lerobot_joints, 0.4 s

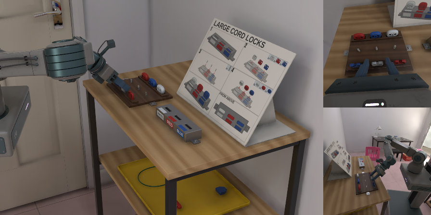R joints 40 76 83 139 47 -69 91, 507 191 891, 65 26 -71, 38 -93 0, 48. Torso joints 503. Camera 521 -1349 1559, 7 89 -44, 100 -8 -1
{"j1.pos": 39.8, "j2.pos": 76.1, "j3.pos": 82.6, "j4.pos": 138.6, "j5.pos": 47.4, "j6.pos": -68.8, "j7.pos": 90.6, "grip.pos": 44, "t1.pos": 503.3}

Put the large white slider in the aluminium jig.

{"j1.pos": 39.6, "j2.pos": 76.2, "j3.pos": 82.3, "j4.pos": 138.2, "j5.pos": 47.1, "j6.pos": -68.6, "j7.pos": 90.5, "grip.pos": 8, "t1.pos": 503.2}
